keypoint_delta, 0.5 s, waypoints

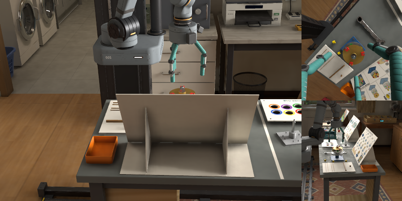R 99 613 1439, 0 100 0, 100 0 -9, 128. Base. Camera 1593, -2 45 90, 100 4 0

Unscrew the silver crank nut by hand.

R500511500 B500501500
